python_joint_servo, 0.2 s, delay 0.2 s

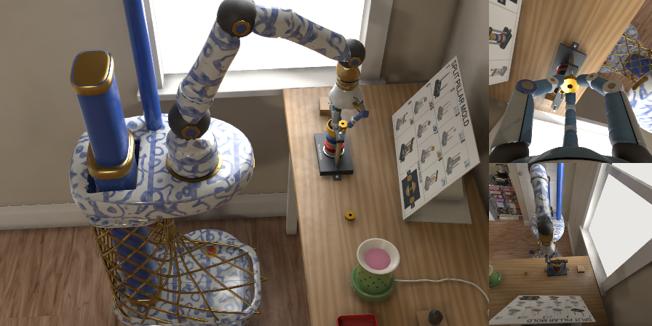R joints -5 18 2 107 -1 54 -165, 482 55 204, 1 1 -100, -99 12 -1, 23, tips 0 -20 146, 17 10 145, -17 10 146. Torso joints 523. Base. Camera 179 -1242 1537, 1 66 -75, 100 -4 -2
arm.servo_j([-0.094, 0.311, 0.039, 1.876, -0.010, 0.946, -2.885])
arm.gripper.move(0.023)
arm.move_thumb(0.000, -0.020, 0.146)
arm.move_index(0.017, 0.010, 0.145)
arm.move_middle(-0.017, 0.010, 0.146)
torso.move(0.523)
base.move(0.000, 0.000, 0.000)

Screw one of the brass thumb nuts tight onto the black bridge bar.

arm.servo_j([-0.091, 0.337, 0.044, 1.876, -0.009, 0.935, -2.896])
arm.gripper.move(0.008)
arm.move_thumb(0.000, -0.007, 0.141)
arm.move_index(0.003, 0.000, 0.138)
arm.move_middle(-0.002, -0.001, 0.138)
